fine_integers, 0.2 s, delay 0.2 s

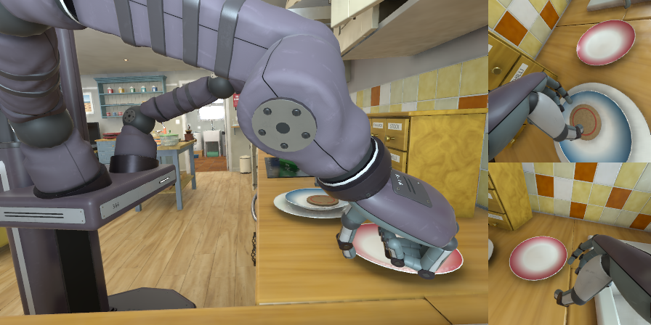R 731 -375 56, 2 47 -88, 100 -5 0, 38, tips 15 5 139, 15 80 141, 7 35 80, -9 33 70, -22 32 63. L 722 -71 61, -22 9 -97, -90 37 24, 29, tips 14 -10 140, 15 -74 141, 7 -35 80, -9 -32 70, -22 -32 63. Camera 611 -695 231, -16 97 -17, 99 16 -4
73099,-37537,5573,-19998,-19065,-4965,3767,1516,462,13945,1486,7965,14093,668,3492,7999,-891,3253,7047,-2235,3164,6284,72220,-7143,6112,16641,-24876,-3010,2916,1447,-999,13995,1461,-7350,14111,700,-3478,7987,-879,-3208,6983,-2213,-3182,6251

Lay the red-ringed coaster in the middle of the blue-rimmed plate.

73079,-37527,5599,-19993,-19058,-4965,3804,1518,445,13943,1491,8006,14085,665,3422,7996,-892,3278,6968,-2236,3089,6293,71167,-6618,4303,16639,-24817,-3014,2957,1456,-978,13952,1466,-7391,14066,700,-3470,7987,-877,-3207,6993,-2232,-3217,6192
